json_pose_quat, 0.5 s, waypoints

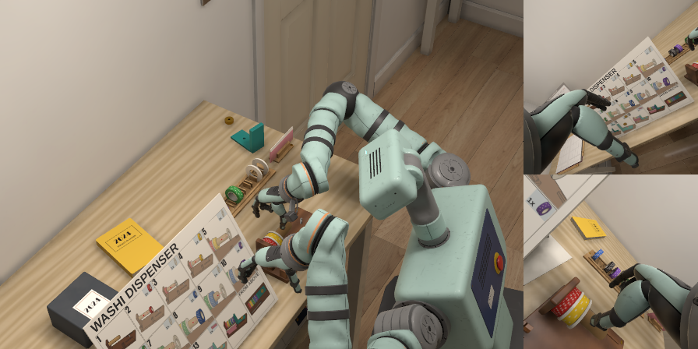R 518 -25 111, 0 0 -100, 97 -25 0, 36, tips 12 6 105, 13 73 106, 5 36 57. L 404 300 317, 0 0 -100, -100 0 0, 81, tips 13 10 103, 18 -89 104, 3 -90 105. Base. Camera 92 1209 1533, 24 -67 -70, -95 -33 -1
{"right": {"position": [0.518, -0.025, 0.111], "rotation": [0.000, -0.790, -0.613, 0.000], "gripper": 0.036, "thumb": [0.012, 0.006, 0.105], "index": [0.013, 0.073, 0.106], "middle": [0.005, 0.036, 0.057]}, "left": {"position": [0.404, 0.300, 0.317], "rotation": [0.001, 0.707, -0.707, 0.001], "gripper": 0.081, "thumb": [0.013, 0.010, 0.103], "index": [0.018, -0.089, 0.104], "middle": [0.003, -0.090, 0.105]}, "base": [0.000, 0.000, 0.000]}

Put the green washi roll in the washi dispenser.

{"right": {"position": [0.651, -0.142, 0.076], "rotation": [-0.001, -0.790, -0.613, -0.001], "gripper": 0.037, "thumb": [0.012, 0.005, 0.105], "index": [0.013, 0.074, 0.106], "middle": [0.005, 0.036, 0.062]}, "left": {"position": [0.405, 0.300, 0.316], "rotation": [0.001, 0.708, -0.707, 0.000]}}
